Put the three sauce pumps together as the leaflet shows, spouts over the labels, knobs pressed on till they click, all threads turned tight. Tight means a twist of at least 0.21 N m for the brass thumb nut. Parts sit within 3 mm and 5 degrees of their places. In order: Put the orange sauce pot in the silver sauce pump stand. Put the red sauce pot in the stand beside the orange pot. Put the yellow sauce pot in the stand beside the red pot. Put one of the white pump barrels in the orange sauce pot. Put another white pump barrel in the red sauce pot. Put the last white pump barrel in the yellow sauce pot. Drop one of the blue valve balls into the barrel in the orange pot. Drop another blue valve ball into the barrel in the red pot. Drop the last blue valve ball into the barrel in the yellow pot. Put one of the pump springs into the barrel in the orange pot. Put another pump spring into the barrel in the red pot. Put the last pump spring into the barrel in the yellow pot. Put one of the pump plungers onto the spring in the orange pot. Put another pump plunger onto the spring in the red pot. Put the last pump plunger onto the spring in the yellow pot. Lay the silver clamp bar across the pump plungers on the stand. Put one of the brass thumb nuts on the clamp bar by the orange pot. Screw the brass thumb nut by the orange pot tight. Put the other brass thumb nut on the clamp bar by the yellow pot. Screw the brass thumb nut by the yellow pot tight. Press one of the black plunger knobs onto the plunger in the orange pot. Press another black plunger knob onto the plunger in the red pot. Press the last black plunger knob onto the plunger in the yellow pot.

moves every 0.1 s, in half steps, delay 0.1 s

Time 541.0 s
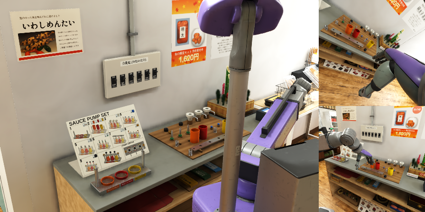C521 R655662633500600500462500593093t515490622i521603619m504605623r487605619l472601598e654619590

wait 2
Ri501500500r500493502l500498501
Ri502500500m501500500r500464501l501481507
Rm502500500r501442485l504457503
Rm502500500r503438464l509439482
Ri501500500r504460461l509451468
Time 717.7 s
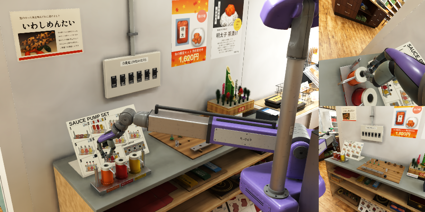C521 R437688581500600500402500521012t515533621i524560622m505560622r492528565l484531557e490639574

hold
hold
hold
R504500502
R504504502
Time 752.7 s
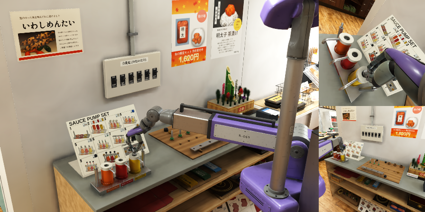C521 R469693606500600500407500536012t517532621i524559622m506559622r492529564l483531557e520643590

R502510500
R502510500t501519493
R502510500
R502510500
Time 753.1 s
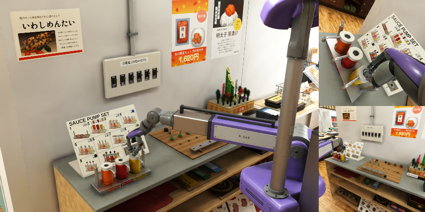C521 R469695606500600500407500536012t517532621i523559622m506559622r492529564l483531557e520645590

R502508500
R502506500
hold
Rt500519493
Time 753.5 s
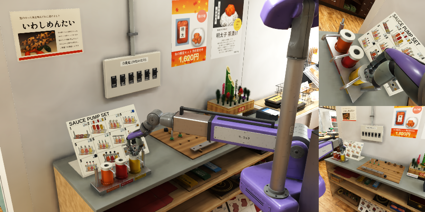C521 R469697607500600500407500536012t517532622i523559622m506559622r492529564l483531557e520647590

hold
hold
R502500500t500511497i499494499m499495498r500500499
Rt501501500i500499500m500499500r500500499l501500500
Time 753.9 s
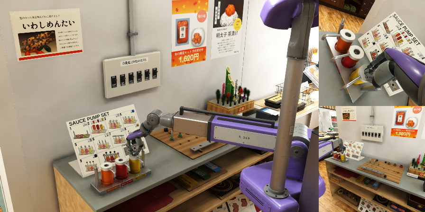C521 R469697607500600500407500536012t516531622i523559622m506559622r492529564l483531557e520647590

Rt501500500i500501500m500501500r499500500l499500500
R502496500t501500500i500501500r499500500l499500500
R502490500t500500499i500502500m500501499r500500499l500500501
R502486498t500499499i500503500m500501499r501500500l501500500
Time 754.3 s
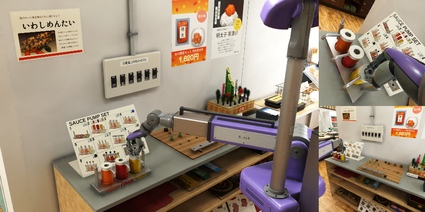C521 R469697607500600500407500536016t516529622i524560622m506561623r492528565l482531556e520647590

R502480498t500496499i500507500m500505500
R502476500t499492500i500510500m500511501r500500503l500500502
R502480500t499493501i500509501r499502509l500500509
Rt499496500i500505500
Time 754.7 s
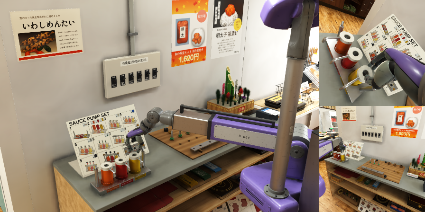C521 R469694606500600500407500536029t516524621i524569623m506568623r492528566l483531557e520645590

Rt499499500i500502500r499501507l500501509
Rm500501500r500500504l500501506
Rr500501503l500501505
R506492506t500501500m500499500r500501503l500501504
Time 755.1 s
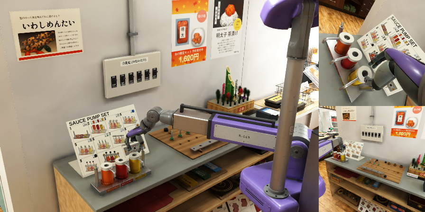C521 R469693606500600500407500536035t515522622i524572623m506572623r491530575l482531567e520644590

R513482517500504500500t501507499i500498500m500496499r500501501l500501502
R524474537500506500500t500501500i500500501m500498500l500501502
R537470560500510500500t500501500i500501500m500499500
R547472579500514500500t500509498i499495499m500495499r500499497l500500499
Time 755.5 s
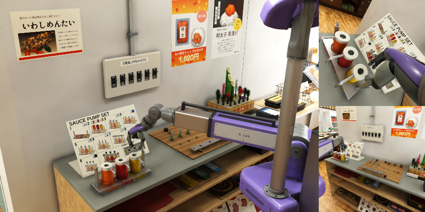C521 R472690611500600500408500539030t515525621i524571623m506570623r492531578l482532570e521642592

R555474589500516500500t500500501i500498499m501500500r499500500l500500501
R558478596500516500500i500499500m500501500l500500501
R558482598500516500500r500500501
R558490598500518500500
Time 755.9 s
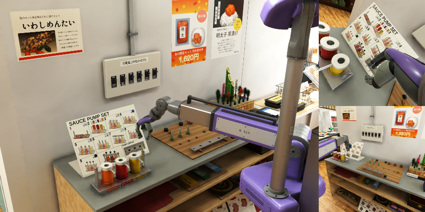C521 R482686629500600500412500548028t515526622i524570623m507569623r491531578l482532570e529638604

R558500598500518498500
R558510598500518498500
R558514598502516500500
R558516600502518500500
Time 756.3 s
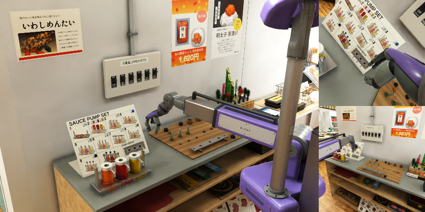C521 R493687648500600499419501558030t515525622i524570623m506570623r491531579l482532571e537638618

R558516598502518500500
R558518598500518500500
R558522596502516500500
R556524595502516498500
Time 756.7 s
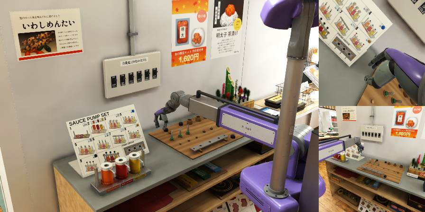C521 R503690666500600499425500567030t515525622i524570623m506570623r491531579l482532571e545641633

R556526595502516498500
R556528595500518500500
R555532591500516500500
R549532581502514500500
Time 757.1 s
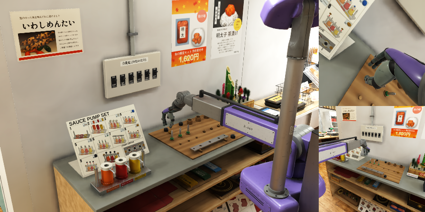C521 R515696687500600499434501575030t515525622i524570623m506570623r491531579l482532571e551645647

R540530566502512500500
R530530542502508500500
R517530521
R508522506502502500500
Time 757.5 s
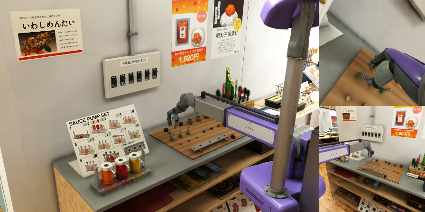C521 R521702698500600499439500580030t515525622i524570623m506570623r491531579l482532571e556651658

hold
hold
R502498498500500500500
hold
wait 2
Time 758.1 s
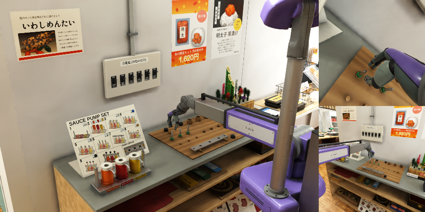C521 R522705699500600500440500580030t515525622i524570623m506570623r491531579l482532571e556654659

R502514500
R502532502
R502546502
R502548502
R502546500
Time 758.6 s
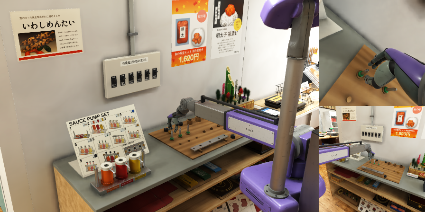C521 R522711700500600500440500580030t515525622i524570623m506570623r491531579l482532571e556659659

R502536500
R502520500
R502506500
hold
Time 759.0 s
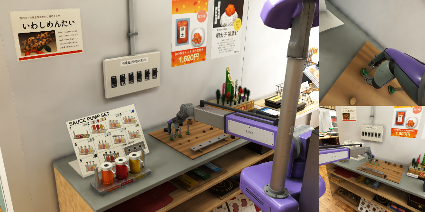C521 R522719700500600500440500580030t515525622i524570623m506570623r491531579l482532571e556665659

hold
Rt500505499i500497500m500497500
Rt500507499i500496500m500496500
Rt500506500i500495500m500496500
Rt500504500i500495500m500496500
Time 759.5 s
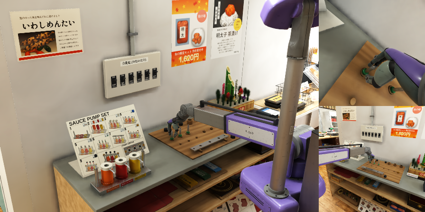C521 R522719700500600500440500580022t515530622i524567623m506567623r491531579l482532571e556666659

Rt500503500i500495500m500496500
Rt500504500i500495499m500496500
Rt500504500i500495499m500496500
Rt500504500m500496500
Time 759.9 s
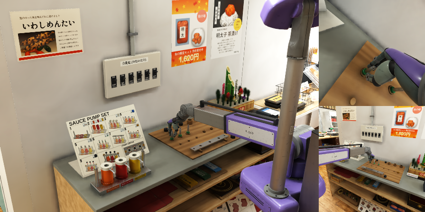C521 R522719700500600500440500580013t515534622i524561622m506563623r491531579l482532571e556666659

Rt500504500i500499500m500496500
Rt500504500i500504501m500495500
Rt500499500m500495500
Rm500495500
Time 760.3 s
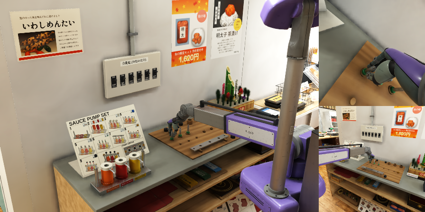C521 R522719700500600500440500580007t515538622i524562623m506557623r491531579l482532571e556666659

Rm500495500
Rt500505498i500497499m500499499r500500499
Rt501513496i499493499m500497498r500499497l501500498
Rt500503500i500496499m500499500r500500499l501500500
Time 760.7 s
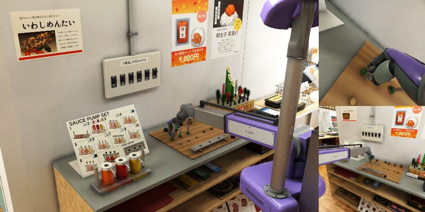C521 R522719700500600500440500580004t515538621i524562623m506553622r491531578l482532571e556666659

Ri499500500
Rt502506498i499496499m500497499r500500498l501500499
Rt503515493i499493498m499494496r500499496l501499496
Rt503517492i499491498m499493496l502499496
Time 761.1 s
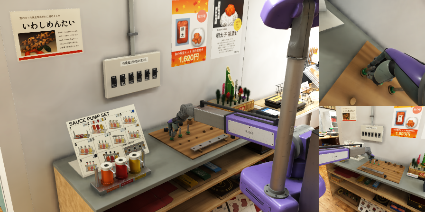C521 R522719700500600500440500580001t515540621i523562623m506551622r492531577l482532569e556666659

Ri498489497m499493497r500499496l502499496
Rr500499496l502500496
Rt503514494r500499496l501499496
Rr500499496l501499496
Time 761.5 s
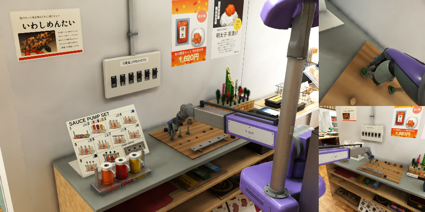C521 R522719700500600500440500580000t515541621i523562623m505548621r492530573l484531563e556666659

Rr500499496l500500497
R502494498t503515493r500499496
R500480498r500499496l500500498
R498464494r500499496l500501498
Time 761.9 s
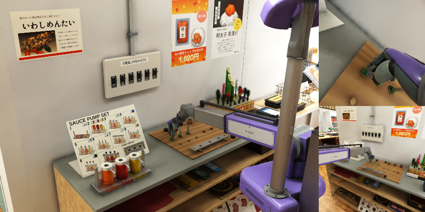C521 R522719700500600500440500580000t515541621i523561623m505548621r492529569l484530560e556665659

R489452481500496500500
R478448463500494500500
R463444444500490500500r500501497
R454438429500486500500
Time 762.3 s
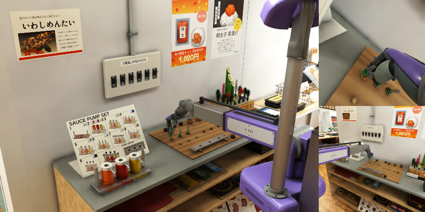C521 R518710695500600500438500578000t515541621i523561623m505548621r492528566l483531557e554659657

R447438419500484500500
R443440416500484500500
R441444412500484500500
R439450410498484502500
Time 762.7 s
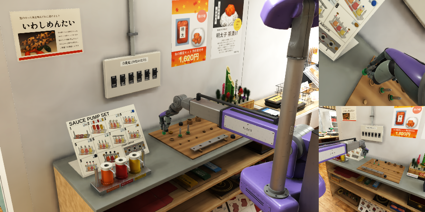C521 R509700682501600500431500572000t515541621i523561623m505548621r492529565l483531557e547649645

R437464408498484502500
R435472406498482500500
R434480402500482500500
R434482402500484500500
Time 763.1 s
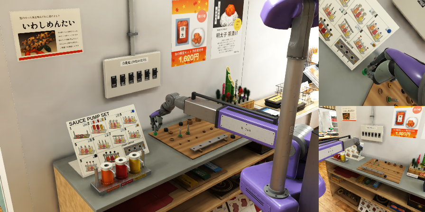C521 R496692664501600500423500564000t515541621i523561623m505548621r492529565l483531557e538643632

R434484402500484502500
R433482406498484502500
R434482404498482502500
R433480406498482500500
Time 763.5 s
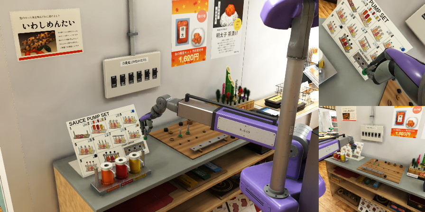C521 R481689642500600500416500554000t515541621i523561623m505548621r492529565l483531557e528640618

R434482404500482500500
R435484406500484500500
R436488404500484502500
R434490402498484502500
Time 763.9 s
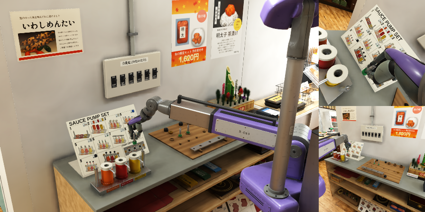C521 R469686626501600501411501545000t515541621i523561623m505548621r492529565l483531557e518638605

R434492404498482502500
R432492404498482500500
R434492404500484500500
R434494404500484502500
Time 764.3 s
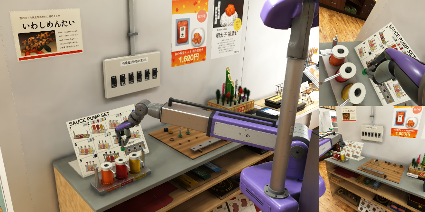C521 R454685605501600500406501533000t515541621i523561623m505548621r492529565l483531557e506636592

R437498408500484502500
R441502414498484502500
R454506433498488502500
R467510452498492502500
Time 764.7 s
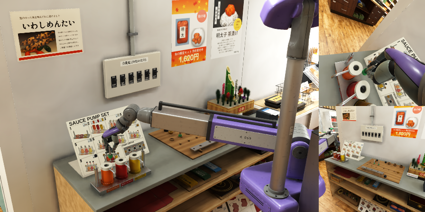C521 R441685587501600500403501523000t515541621i523561623m505548621r492529565l483531557e495636579

R483520475500496500500
R497526490500498500500
R502520498
hold
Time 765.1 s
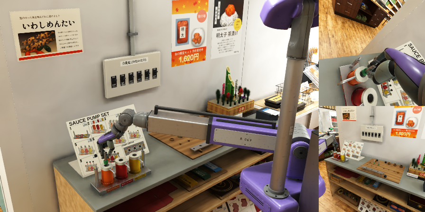C521 R438690582501600500402501521000t515541621i523561623m505548621r492529565l483531557e490640574

Rt503514494i499488497l501500500
hold
hold
R504500502t503516493m500494497
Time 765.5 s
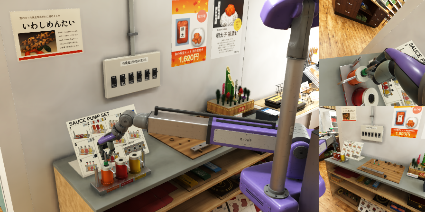C521 R438690582501600500402500521000t515541621i524560622m505548621r492529564l483531557e490641574

R506504504
R506508504
R504508502
R502508500t504517493i497489497r499500498
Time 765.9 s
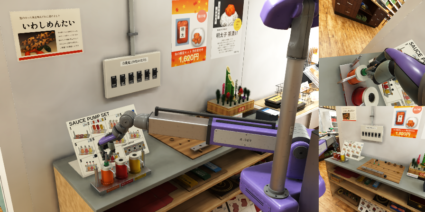C521 R438692583500600500402500521000t514541621i524560622m506547621r492529564l483531556e491642575

R502510500
R502510500
R502510500
R502510500
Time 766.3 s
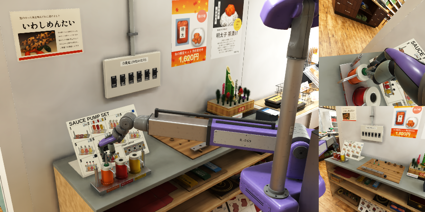C521 R438694583500600500402500521000t515540621i523560622m506547621r492528564l483531556e491644575

R502510500
R502508500
hold
R502498500
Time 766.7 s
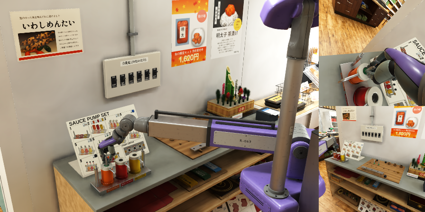C521 R438696583500600500402500521000t515540621i523560622m506547621r492528564l483531556e491646575

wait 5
Rt504516493i499490497l500500501
R502500500t502507498i499495499m500498499r500500499
Rt500499500i499500500m500501500r501500500l501500500
R502498500i499501500r501500500l501500500
R502492500i500501500m500501500r499500500
